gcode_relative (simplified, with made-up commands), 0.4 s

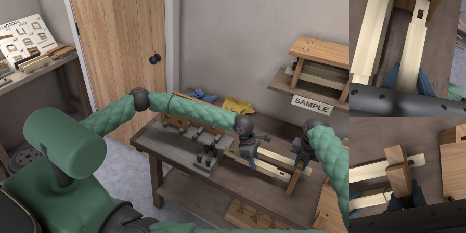R 743 -551 122, 0 0 -100, -1 -100 0, 20. L 702 -381 65, 0 -42 -91, -100 0 0, 36. Base. Camera -152 -512 989, 64 42 -64, 55 -84 0

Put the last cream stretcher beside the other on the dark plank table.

T1 G91 G1 X0.0 Y0.0 Z0.0 A0.0 B0.0 C0.0 S0.0
T2 G91 G1 X-0.4 Y-7.1 Z0.4 A0.0 B0.0 C0.0 S0.4
